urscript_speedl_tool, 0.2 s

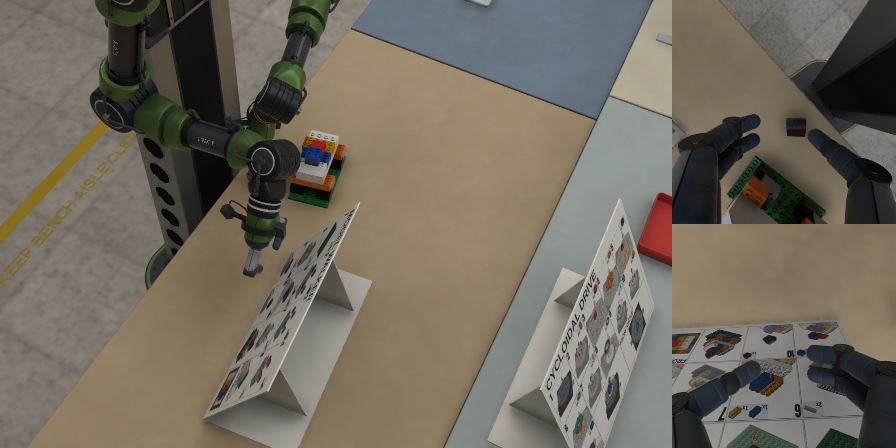R -113 1373 890, 0 100 0, 34 0 94, 44, tips 0 -31 129, 12 30 130, -12 30 130. L -160 1450 1199, -23 95 -20, -26 14 96, 52, tips 0 35 145, 12 -34 147, -12 -34 146. Base. Camera 1536, 2 82 58, 100 -2 0

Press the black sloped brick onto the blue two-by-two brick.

speedl(in_tool([0.000, 0.000, 0.000, 0.00, 0.00, 0.00]), a=5) # right
rq_move(166) # right
set_thumb([0.000, 0.000, 0.000]) # right
set_index([0.000, 0.000, 0.000]) # right
set_middle([0.000, 0.000, 0.000]) # right
speedl(in_tool([-0.014, 0.025, 0.053, -0.18, -0.07, -0.21]), a=5) # left
rq_move(151) # left
set_thumb([0.000, 0.000, 0.000]) # left
set_index([0.000, 0.000, 0.000]) # left
set_middle([0.000, 0.000, 0.000]) # left
set_base([0.000, 0.000, 0.00])
